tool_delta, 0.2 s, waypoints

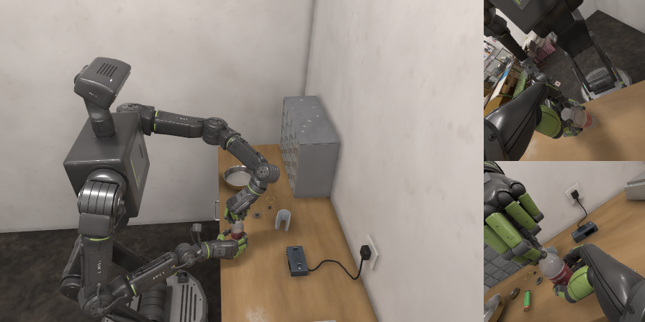R -31 1007 849, 36 33 87, 92 1 -39, 40, tips 16 19 124, 22 75 125, 4 75 125, -12 72 121, -28 72 109. L -27 928 855, 0 100 -3, 96 1 29, 20, tips 14 -28 124, 24 -63 125, 6 -64 125, -10 -43 56, -22 -42 51. Camera 1074, -1 61 79, 100 1 0

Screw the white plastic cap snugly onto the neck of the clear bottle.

R500500501500500500485t499530491i499483496m500491497r500496499l500500500 L500500502500501554485t504473490i497515495m499511495r500500500l501501501
